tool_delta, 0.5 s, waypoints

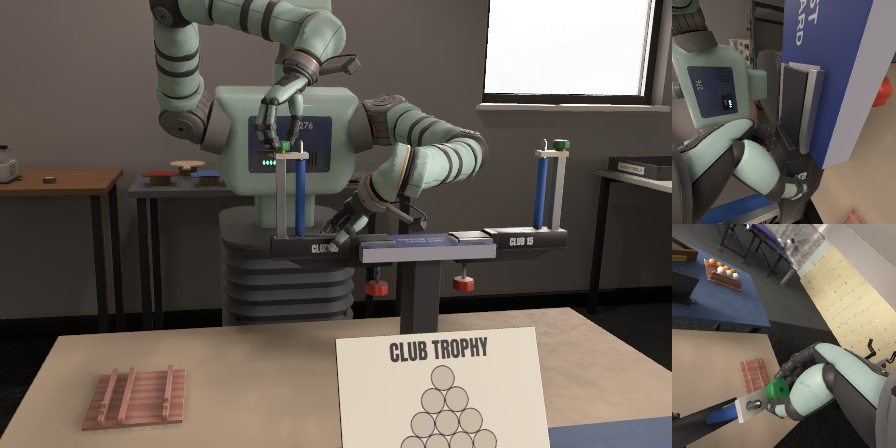R -87 102 1063, 0 100 0, -72 0 -70, 22, tips 9 21 104, 18 54 105, 3 56 106. L -9 278 1085, -65 75 -12, 18 0 -98, 34, tips 13 -12 105, 17 -59 105, 5 -59 105. Base. Camera 498, 0 22 98, 100 -2 0

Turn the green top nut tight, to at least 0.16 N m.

R500499500500500500505t499497500i500503500m500503500 L501500498500500500485t504464489i500521493m499512495 B500500500
